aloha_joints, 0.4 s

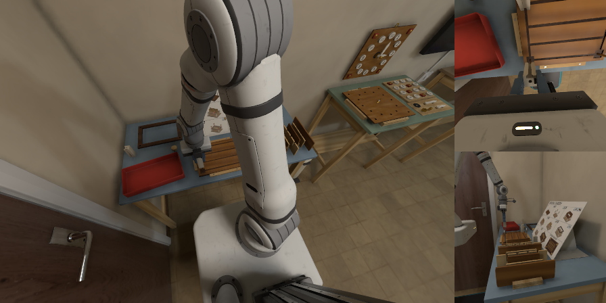R joints -25 17 135 0 27 24, 388 150 125, 0 0 -100, -1 -100 0, 24. Torso joints 538. Base. Camera -8 131 738, 54 -15 -83, -26 -97 0
[-0.428, 0.304, 2.357, 0.008, 0.479, 0.427, 0.21, 0.538, 0.000, 0.000, 0.000]

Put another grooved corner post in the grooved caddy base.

[-0.430, 0.418, 2.371, 0.011, 0.351, 0.425, 0.00, 0.538, 0.000, 0.000, 0.000]
